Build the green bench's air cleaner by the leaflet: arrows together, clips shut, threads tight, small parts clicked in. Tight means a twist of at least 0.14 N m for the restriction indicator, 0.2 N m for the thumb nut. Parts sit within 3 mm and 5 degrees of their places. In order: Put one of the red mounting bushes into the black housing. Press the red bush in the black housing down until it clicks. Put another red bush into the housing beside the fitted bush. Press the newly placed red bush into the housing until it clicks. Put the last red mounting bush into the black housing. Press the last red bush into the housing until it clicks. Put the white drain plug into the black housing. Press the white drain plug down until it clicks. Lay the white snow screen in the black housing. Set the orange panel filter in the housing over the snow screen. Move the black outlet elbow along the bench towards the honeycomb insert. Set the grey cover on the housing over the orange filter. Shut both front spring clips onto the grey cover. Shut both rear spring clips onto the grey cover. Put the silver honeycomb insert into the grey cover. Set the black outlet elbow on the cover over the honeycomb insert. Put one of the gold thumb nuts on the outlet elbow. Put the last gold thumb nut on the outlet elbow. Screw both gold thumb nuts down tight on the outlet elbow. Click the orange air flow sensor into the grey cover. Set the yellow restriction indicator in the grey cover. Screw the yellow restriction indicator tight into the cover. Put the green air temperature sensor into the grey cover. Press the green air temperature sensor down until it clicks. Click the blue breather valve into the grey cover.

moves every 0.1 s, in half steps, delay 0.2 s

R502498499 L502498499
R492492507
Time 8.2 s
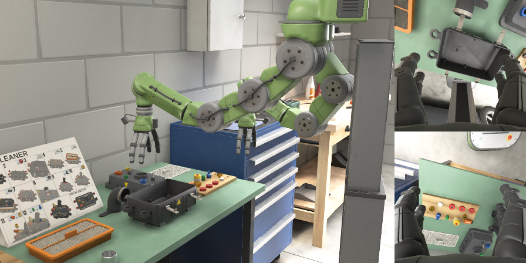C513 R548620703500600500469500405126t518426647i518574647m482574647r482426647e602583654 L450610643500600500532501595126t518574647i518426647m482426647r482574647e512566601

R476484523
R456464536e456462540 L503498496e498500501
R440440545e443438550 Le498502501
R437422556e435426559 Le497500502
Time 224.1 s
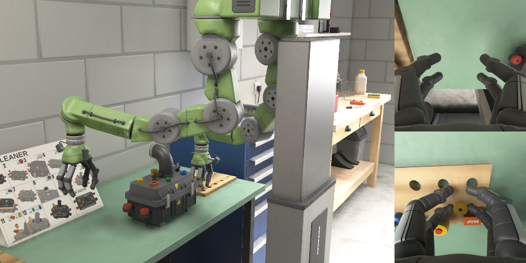C513 R501663712500600500444500417019t518482646i518517647m482520647r482481647e552589655 L402623590500600500557500582063t519539647i518460647m482460646r482539647e476567569

R494442486500494500500m500496499r500504499
R489428472500490500500
R481414451500482500500m500496499
R471404432500472500500
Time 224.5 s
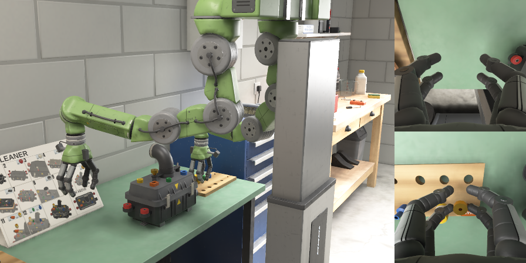C513 R501654711500600500446500416020t518482646i518518647m482520647r482481647e553588654 L402623590500600500557500582063t519539647i518460647m482460646r482539647e476567569

R464402420499466499500
R461406414499464499500m500495498r500505498
R460412407499462499500
R458418403497464500500
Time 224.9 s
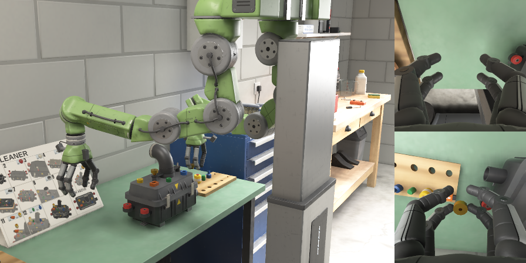C513 R494635697500600501464501407020t518482646i518518647m482520647r482481647e555583650 L402623590500600500557500582063t519539647i518460647m482460646r482539647e476567569

R458434405497470500500r500505498
R463452413497476500500
R473476431499482499500m500495498
R480492452m500494498
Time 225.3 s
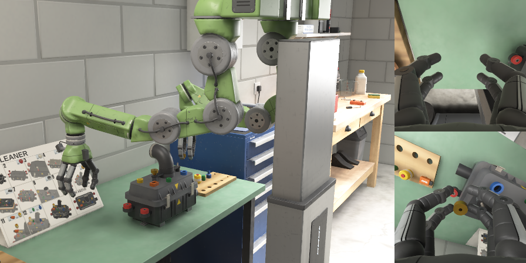C513 R486620677500600501486501401020t518482646i518518647m482519647r482481647e554577647 L402623590500600500557500582063t519539647i518460647m482460646r482539647e476567569

R490500476499496501500r500505498
hold
Rr500506498
hold
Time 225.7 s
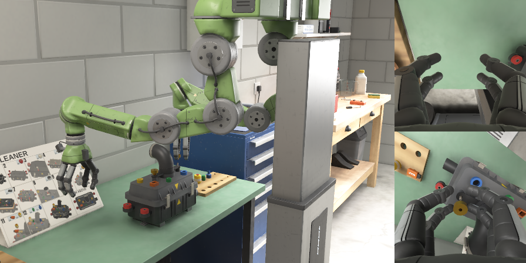C513 R482618669500600501493501400020t518482646i518518647m482519647r482481647e553576645 L402623590500600500557500582063t519539647i518460647m482460646r482539647e476567569

Rm500493498
R503500497
R504506499
R504512499
R504514499
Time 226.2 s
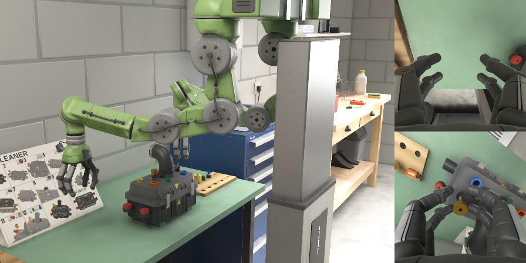C513 R482618669500600500493500400020t518482646i518518647m482519646r482481646e553576645 L402623590500600500557500582063t519539647i518460647m482460646r482539647e476567569

R504512499r500507498
R503514500
R501514501
R503514500m500492498
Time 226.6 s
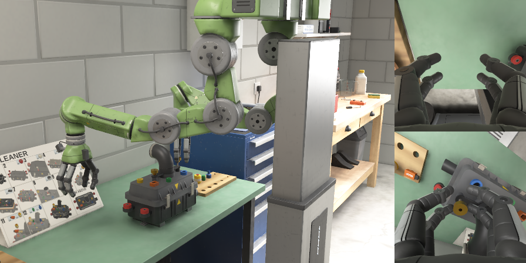C513 R482621669500600500493500400020t518482646i518518647m482519646r482481646e554578645 L402623590500600500557500582063t519539647i518460647m482460646r482539647e476567569

R503508500
R503504500
hold
Rm500492498
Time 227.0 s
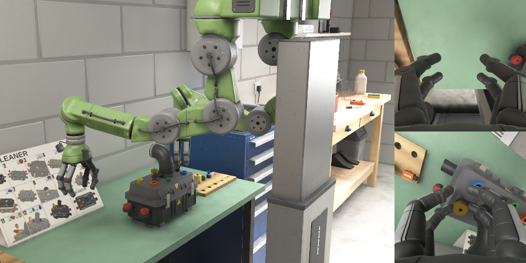C513 R482624669500600500493500400020t518482646i518518647m482519647r482481646e554579645 L402623590500600500557500582063t519539647i518460647m482460646r482539647e476567569

Rr500508498
Rt500496500i500503500m500495498r500505499
Rt500493500i500506500m500500498r500501499
Ri500506500m500501498r500499499
R501496499m500501499r500499499
Rm500502500r500498499
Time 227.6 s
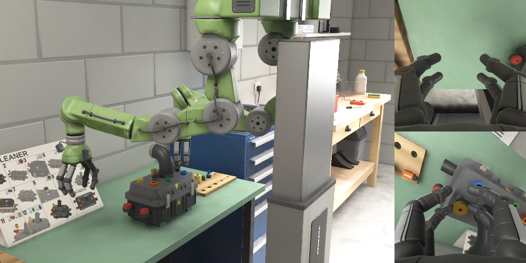C513 R482624669500600500493500400026t518479646i518520647m482519647r482481647e554579645 L402623590500600500557500582063t519539647i518460647m482460646r482539647e476567569

Rm500503500
R503500500m500504501r500497500
Rr500497501
hold
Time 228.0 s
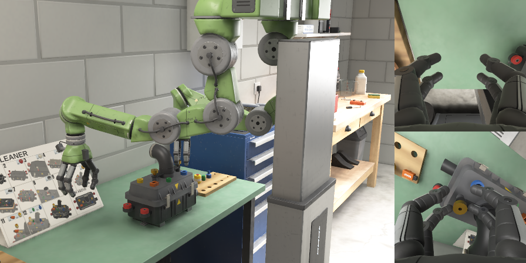C513 R482624669500600500493500400033t518475646i518524647m482522646r482479646e554579645 L402623590500600500557500582063t519539647i518460647m482460646r482539647e476567569

R503500500500494500500t500501500 L511498508500494500500t500494500i500506500m500505501r500494500
R503500503500484500500 L527496521500486500500t500489500i500511500m500511501r500489500
R503500506500472500500 L547494538500470500500t500488500i500512499m500512500r500488500
R503500506500460500500 L564494549499454501500t500493500i500511500m500512500r500489500
R501500507500450500500 L571494556500440500500t500488496i500518495m500518495r500482495
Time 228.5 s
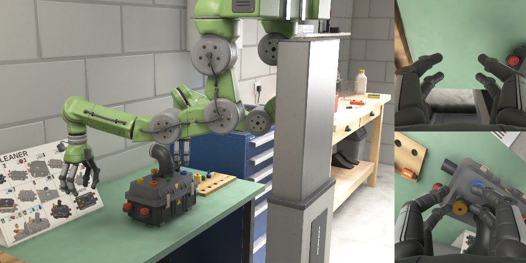C513 R482624669500600500498500400032t518476646i518524647m482524646r482476646e554579645 L404623592500600500553500584053t519534647i518465647m482464647r482535647e478568569

R501500510500442500500 L571492556500434500500t500498500i500502500m500502500r500498500
R500502508500440500500 L568492553500430497500t500494499i500509498m500508498r500492498
R499502507500446500500e497484503 L563494551500430497500t500502502i500495502m500495502r500505502
R497500506500454500500 L561496549500428497500m500497501
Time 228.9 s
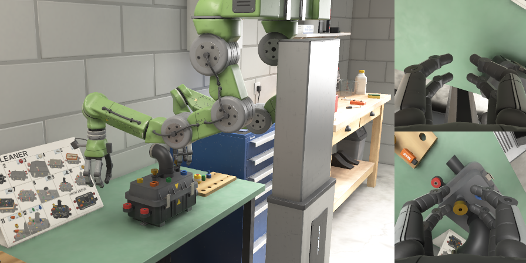C513 R482624671500600500532500405032t518476646i518524647m482524646r482476646e553577645 L417622603499600500517500599025t519522645i518481645m482481645r482519644e487571570

R497498503500464500500 L560494548500428500500
R500500503500478500500 L561494546500430500500
R501500501501490501500 L561494549501430499500
L564494552500428497500
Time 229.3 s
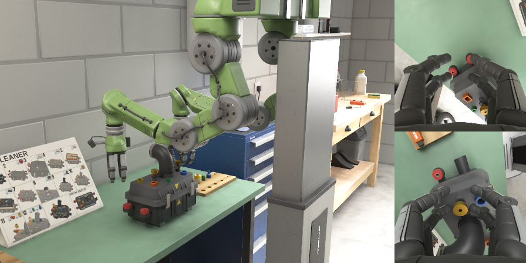C513 R481625672501600500562499421032t518476646i518524647m482524646r482476646e553575646 L430621614500600500466500594030t519523647i518477646m482477646r482523646e493574571

L568494553500428497500
R501498499 L570492555500432500500
L567492555500440500500
L558494546501454499500
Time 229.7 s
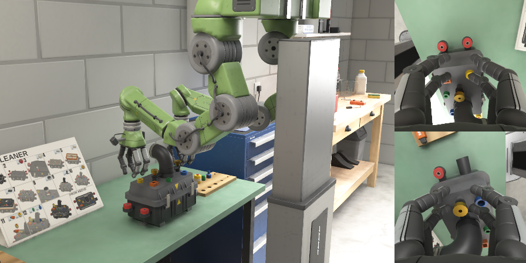C513 R481625672500600500565500424032t518476646i518524647m482524646r482476646e553575646 L443620625500600500424500565031t519524647i518476647m482476646r482524646e496577572

L547496535501468499500
Re500502500 L528496522501482499500e503494506
L511498508
hold
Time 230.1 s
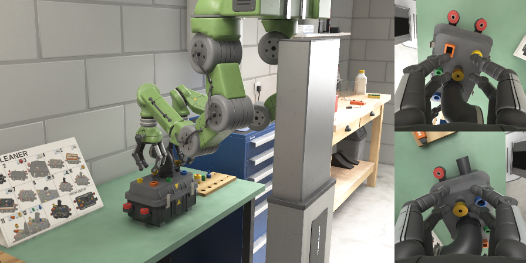C513 R481625672500600500565500424032t518476646i518524647m482524646r482476646e553575646 L455619635500600500407500536031t519524647i518476647m482476646r482524646e498579575

hold
L501498499
L501504499
L500512500
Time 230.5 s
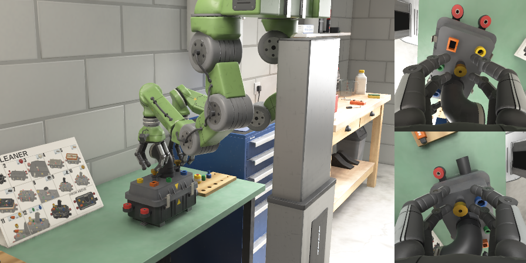C513 R481625672500600500565500424032t518476646i518524647m482524646r482476646e553575646 L456619636500600500406500533031t519524647i518476647m482476646r482524646e499578575

L500518500
L501518499
L501518499
L501516499
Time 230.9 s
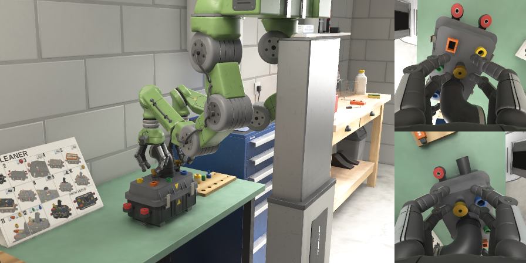C513 R481625672500600500565500424032t518476646i518524647m482524646r482476646e553575646 L456621636500600500406500533031t519524647i518476647m482476646r482524646e499579575

R506498506 L500512489
R516498518 L497504475500500500500
R516498527 L504500467
R504498530 L515498470
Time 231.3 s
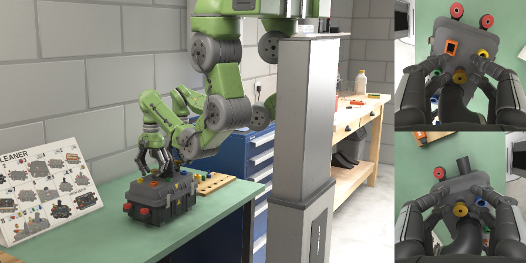C513 R482625673500600500565500424032t518476646i518524647m482524646r482476646e553575646 L456624635500600500406500533031t519524647i518476647m482476646r482524646e499581574

R489498514 L521498490
R476500490 L518500518
R467500476500500500500 L520500537
R459498476m500498500 L526500542
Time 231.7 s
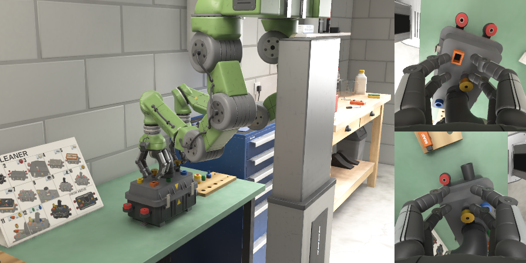C513 R482624677500600500565500424032t518476646i518524647m482525647r482476646e551574647 L459624631500600500406500533031t519524647i518476647m482476646r482525646e502581571

R479498468m500493499 L504500541r500493499
R521498448m500491498 L461500537r500489498
R549500453m500496499 L444498517r500492499
R545498491m500499500 L467496482r500498500
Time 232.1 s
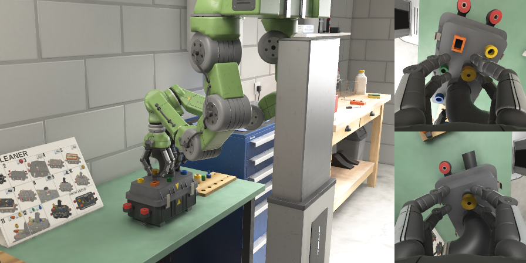C513 R476625671501600500565500424032t518476646i518524647m482525647r482476647e550575646 L459625639500600500406500533031t519524647i518476647m482476646r482527647e498581577

R538498521m500501500 L484498459r500501500
R543500525r500507499 L479500453m500508499
R523502531m500501500r500511498 L497498458m500511498r500501500
R480502551r500512498 L542498460m500512498
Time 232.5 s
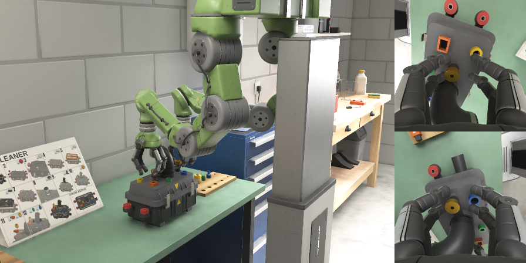C513 R484624669499600500565501424032t518476646i518524647m482523646r482468648e556575644 L453624637501600500406501533031t519524647i518476647m482468648r482523646e497581577

R455500546 L561500481m500506499
R459498507500500500500r500501500 L540500514m500499500
R466498478r500498500 L519500538
R462498471 L524498547
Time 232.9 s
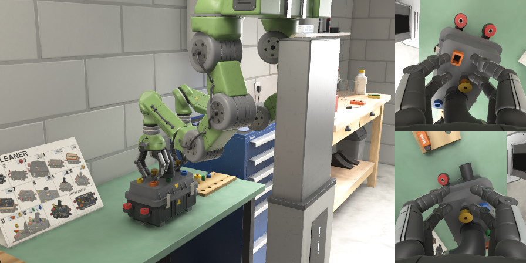C513 R482624678500600500565500424032t518476646i518524647m482524646r482478646e552575647 L458624630500600501406500533031t519524647i518476647m482479646r482524646e502582570

R480498466m500492499 L504500544r500493499
R521498448m500491499 L461500537r500489498
R551500454m500496500 L442498516r500492499
R547498490m500499500 L467496482r500498500
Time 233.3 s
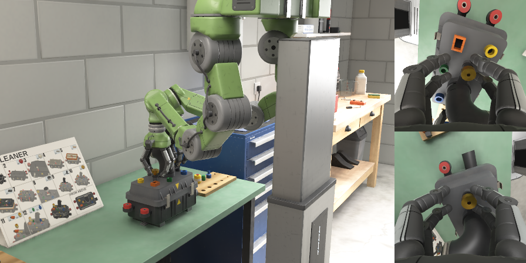C513 R476624672500600500565500424032t518476646i518524647m482526647r482477646e548575647 L460625638500600500406500533031t519524647i518476647m482476646r482529647e500581575

R537498520m500501500 L484496459r500501500
R543500525 L479500453m500508499
R523502531r500510498 L497500458m500511499
R480502551r500512498e463488520 L544498462m500512498e511504483
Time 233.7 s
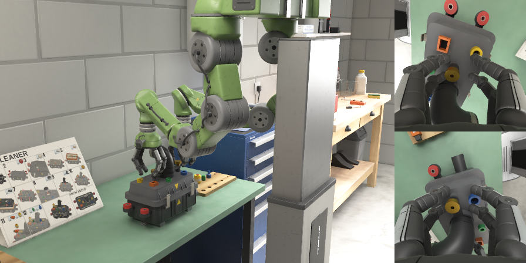C513 R484624669499600500565500424032t518476646i518524647m482523647r482468648e556576644 L453624637501600500406501533031t519524647i518476647m482468648r482523646e497581577

R455500546r500507499 L561498481m500506499
R459498507r500501500 L540500514m500500499
R467498476r500498501 L520502537m500498500
R462498471 L526500545r500497500
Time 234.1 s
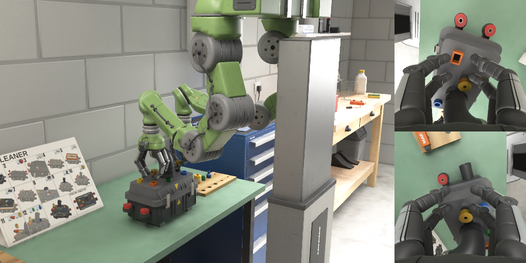C513 R482624678500600499565499424032t518476646i518524647m482524647r482478646e552574647 L458624631500600500406500533031t519524647i518476647m482479646r482524646e501583570

R479498468m500493499 L504500541r500493499
R521498448m500491498 L461500537r500488499
R549498453m500496499 L444498517r500492499
R547498490m500499500 L466496483r500498500
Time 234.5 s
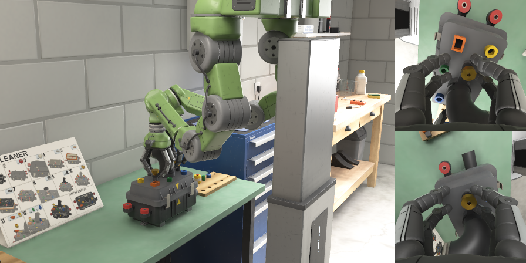C513 R476625672500600500565500424032t518476646i518524647m482527647r482477647e548574647 L460625638500600500406500533031t519524647i518476647m482477646r482529647e500583575

R538498521m500501500 L484498459r500501500
R543500525r500506498 L477500452
R523500531m500501500r500510497 L496498456m500511499
R480500551r500512497 L542498460m500512498r500501500
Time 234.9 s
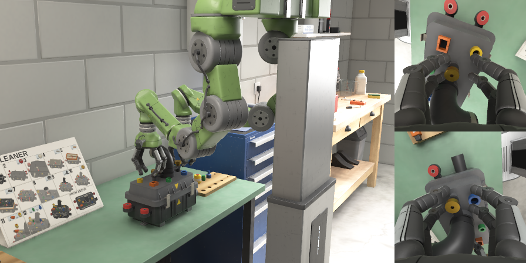C513 R484624669499600500565500424032t518476646i518524647m482523646r482468648e556575644 L453624638501600500406501533031t519524647i518476647m482468648r482523647e496582577

R455500546r500507499 L564500481m500506499
R459500507r500501500 L541500515m500501500
R467500476r500498501 L519500538m500498501
R462498471 L523498545
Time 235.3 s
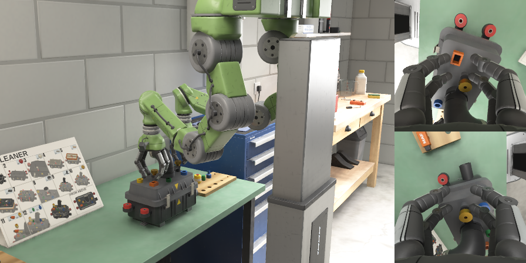C513 R482624678500600499565500424032t518476646i518524647m482524646r482478646e552574647 L458624630500600501406500533031t519524647i518476647m482478646r482524647e502583570

R479498468m500493499 L504500544m500498500r500492499
R521498448m500491499 L461500540r500488498
R549498453m500496500 L444498517
R545498491m500499500 L467496482r500499499
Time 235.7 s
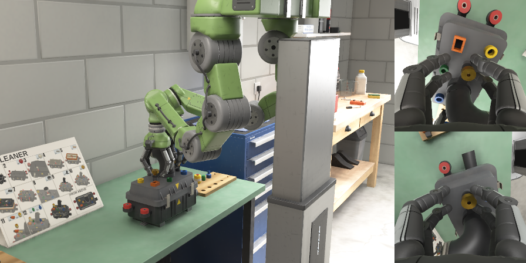C513 R476624672500600500565500424032t518476646i518524647m482526647r482477646e548574647 L460625638500600500406500533031t519524647i518476647m482477647r482529648e500583575

R538498521m500501500 L483496458r500501500
R543500525 L477498452m500508499
R523502531m500501500r500510498 L497500458m500511498
R480502551r500512498 L544500462m500513498r500501500
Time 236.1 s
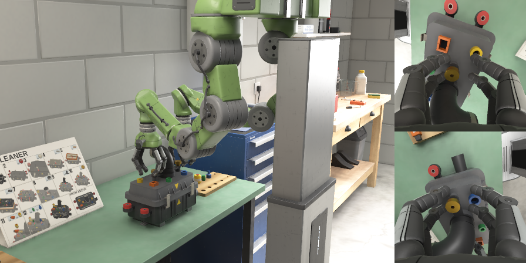C513 R484624670499600500565500424032t518476646i518524647m482523647r482468648e556575644 L453624638501600500406501533031t519524647i518476647m482467648r482523646e496582577

R455500546r500507498 L562500480m500506499
R460498506r500501500 L540500514m500499500
R467498476r500498500 L519498538
R462498471r500497501 L524498547r500498500
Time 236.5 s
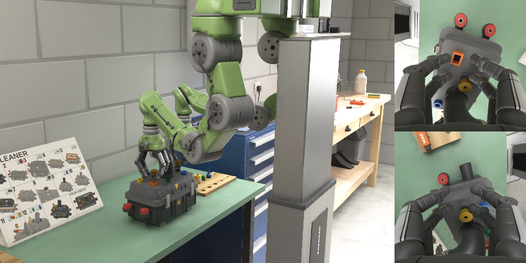C513 R482624678500600499565499424032t518476646i518524647m482524647r482478646e552574647 L458624630500600501406500533031t519524647i518476647m482479646r482524646e502583570

R479498468m500492499 L504500544r500493499
R522498449m500491498 L461500540r500489498
R551500454m500497499 L442498516r500492499
R547498490 L467496482r500498500
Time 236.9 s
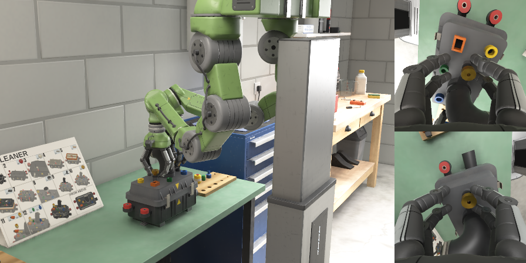C513 R476624672500600500565500424032t518476646i518524647m482526647r482476647e547574647 L460625638500600500406500533031t519524647i518476647m482476646r482529647e500583575

R538498518m500502500 L484498459r500501500
R543500525r500507498 L478500451m500507499
R528500522r500511498 L486500460m500511498r500501500
R499502524r500512497 L513498476m500512498
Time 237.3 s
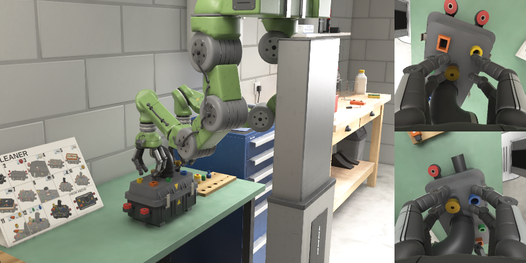C513 R484624669499600500565500424032t518476646i518524647m482523646r482467648e556575644 L453624638501600500406501533031t519524647i518476647m482468648r482523646e496582577

R480500523r500507499 L525498489
Rr500500501 L518500496m500500501
Lm500498501
Rr500497500
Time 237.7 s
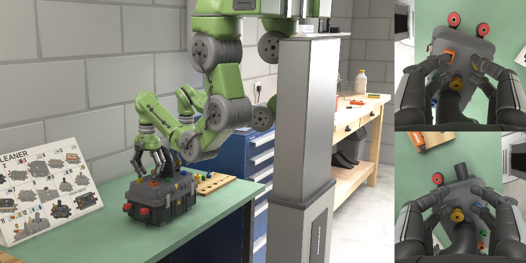C513 R485624674500600500565500424032t518476646i518524647m482524646r482479646e555575645 L454624632500600500406500533031t519524647i518476647m482479646r482524646e499583573

Rr500498500
Re497490500 Lm500499500e501488501
hold
hold
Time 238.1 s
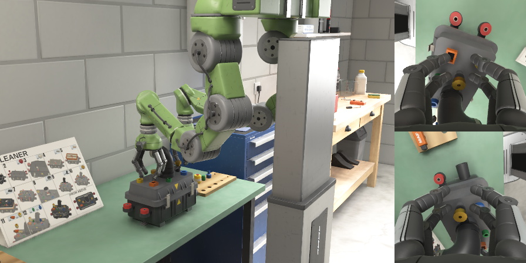C513 R485624675500600500565500424032t518476646i518524647m482524646r482477646e555575645 L454624632500600500406500533031t519524647i518476647m482477647r482524646e499583573

R492500514 L517500491
R482500524 L531498486
R475498509 L531498503
R472498483 L521498527
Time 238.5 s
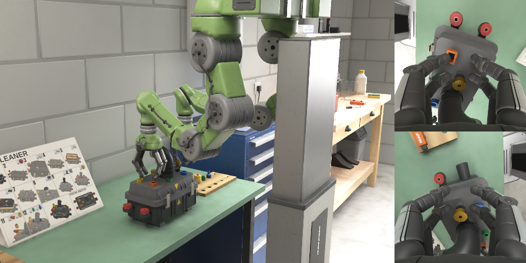C513 R484624676500600500565500424032t518476646i518524647m482524646r482476647e554574646 L455624631500600500406500533031t519524647i518476647m482476647r482524646e500581572

R462498473 L523500539
R462498473m500495500 L521500544
R498498459m500492499 L485502541r500490499
R541498445 L444500531r500488498
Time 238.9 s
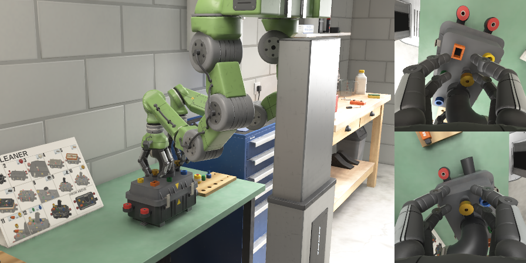C513 R478625674501600500565499424032t518476646i518524647m482530647r482476647e549574648 L460624635499600500405499532031t519524647i518476647m482476647r482533648e501582572

R552498470m500498500 L449496500r500495499
R541498510m500501500 L479496468r500499500
R538500527r500503499 L484498453r500501500
R537502525r500509498 L481498453m500510498
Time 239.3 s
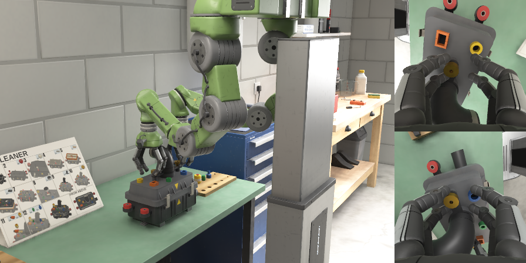C513 R481624667500600500565500424032t518476646i518524647m482523646r482473647e555575644 L453624641501600500406501533031t519524647i518476647m482471648r482522646e496580579

R503502540r500511498 L518498459m500512497r500501500
R465500555r500511498 L559500469m500511497
R455498529r500503499 L555502498m500502500
R465498487r500499500 L526500528m500498501
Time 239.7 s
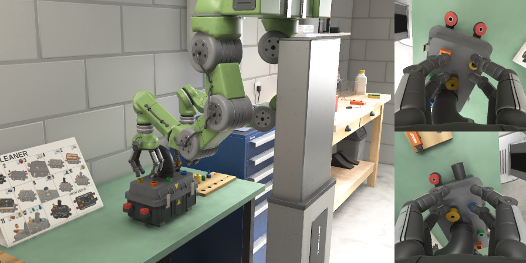C513 R486625674500600500565500424032t518476646i518524647m482524646r482475647e557575645 L453624632500600501406500533031t519524647i518476647m482476647r482523646e499581573

R466498469 L517498542m500497501
R464498473m500494499r500498501 L520500545
R500500460m500492499 L485502541r500491499
R541500445m500494499 L446500531r500489498
